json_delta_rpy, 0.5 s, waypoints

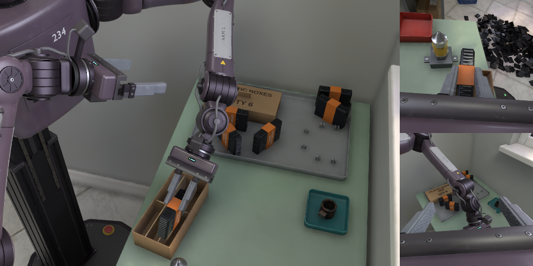R 327 64 478, 29 86 -42, 96 -26 13, 110. L 412 41 158, 6 -80 -60, -98 -15 10, 27. Base. Camera 832 -454 1052, -40 57 -72, 82 58 0

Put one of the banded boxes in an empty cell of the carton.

{"right": {"position": {"x": 0.4, "y": 0.1, "z": -0.1}, "rotation": {"roll": 0.0, "pitch": 0.1, "yaw": 0.0}}, "left": {"position": {"x": 3.7, "y": 1.5, "z": -15.6}, "rotation": {"roll": 0.1, "pitch": 0.0, "yaw": 0.0}, "grip": 0.21}, "base": {"forward": 0.1, "left": 0.0, "turn_left": 0.0}}
